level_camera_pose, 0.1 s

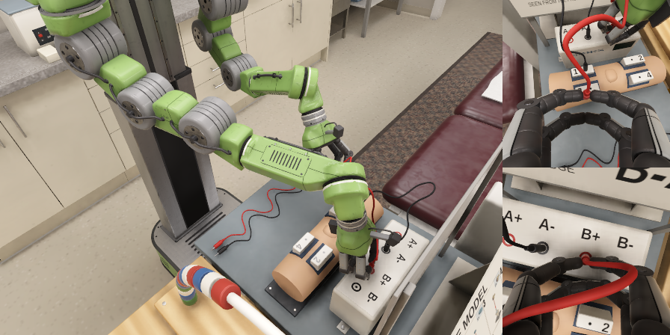R 200 714 388, 25 96 -13, -50 1 -87, 6, tips 19 -11 130, 18 11 131, -18 5 130, -18 -5 129. L 166 647 604, 29 81 -50, -86 0 -51, 7, tips 18 11 131, 18 -11 131, -18 -7 131, -18 4 131. Base. Camera 1566, -5 70 71, 100 7 0
R550678347525596487450501413006t500500500i500500500m500500500r500500500 L542662401529581450414500449007t500500500i500500500m500500500r500500500 B500500500

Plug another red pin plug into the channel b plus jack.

R550679347525596487450501413000t499510493i500484489m500488491r500512491 L542662401529581450414500449000t500496498i500508495m500508496r500492495
